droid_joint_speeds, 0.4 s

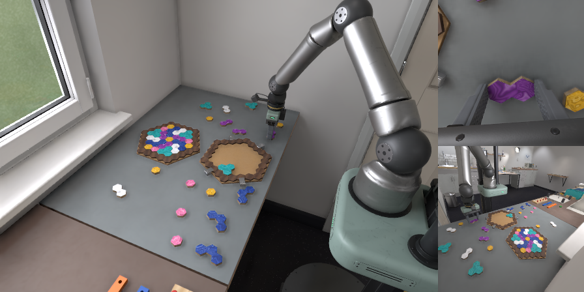R joints 50 47 12 104 -17 31 -33, 428 -332 20, 0 0 -100, 10 -99 0, 59. Torso joints 529. Base. Camera 241 709 748, 30 -73 -62, -92 -40 3

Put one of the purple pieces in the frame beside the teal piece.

[-0.16, -0.22, -0.04, 0.11, 0.15, 0.08, 0.33, 0.54, 0.000, 0.000, 0.000, 0.000]
